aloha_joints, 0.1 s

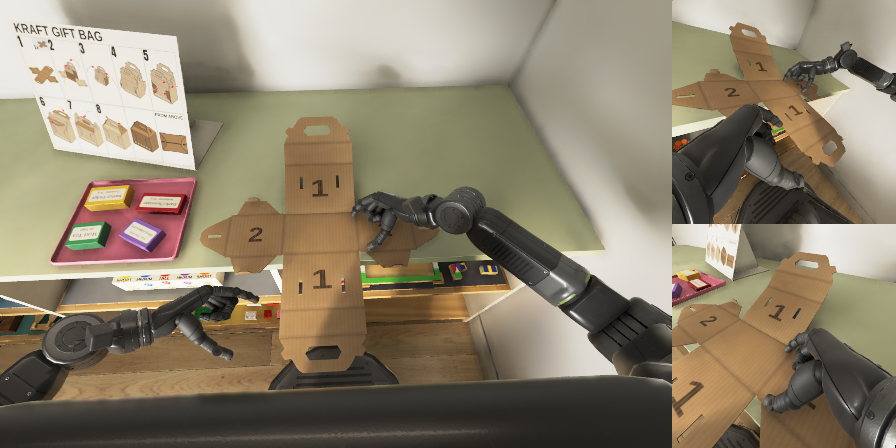R joints 24 42 -44 106 62 -44 29, 410 -78 814, -20 57 -80, 94 34 1, 53, tips 17 1 123, 15 93 125, 6 44 75, -10 41 66, -22 39 59. L joints -40 54 2 126 108 -39 -13, 198 164 850, -29 -79 -54, -94 35 0, 59, tips 15 4 124, 15 -97 125, 6 -44 74, -10 -40 66, -22 -40 59. Torso joints 313. Base. Head -2 57. Camera 69 -2 1389, 53 -2 -85, -4 -100 0
[-0.706, 0.935, 0.037, 2.204, 1.888, -0.681, -0.232, 0.61, 0.015, 0.004, 0.124, 0.015, -0.097, 0.125, 0.006, -0.044, 0.074, -0.010, -0.040, 0.066, -0.022, -0.040, 0.059, 0.411, 0.732, -0.769, 1.847, 1.089, -0.761, 0.501, 0.55, 0.017, 0.001, 0.123, 0.015, 0.093, 0.125, 0.006, 0.044, 0.075, -0.010, 0.041, 0.066, -0.022, 0.039, 0.059, 0.313, 0.000, 0.000, 0.000, -0.040, 0.993]

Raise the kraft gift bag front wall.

[-0.619, 0.823, -0.093, 2.058, 1.873, -0.729, -0.376, 0.61, 0.015, 0.004, 0.124, 0.015, -0.097, 0.125, 0.006, -0.043, 0.074, -0.010, -0.040, 0.066, -0.021, -0.040, 0.059, 0.401, 0.726, -0.777, 1.836, 1.078, -0.755, 0.497, 0.58, 0.012, -0.002, 0.124, 0.014, 0.093, 0.125, 0.006, 0.044, 0.075, -0.010, 0.040, 0.065, -0.021, 0.039, 0.059, 0.312, 0.000, 0.000, 0.000, -0.041, 0.993]
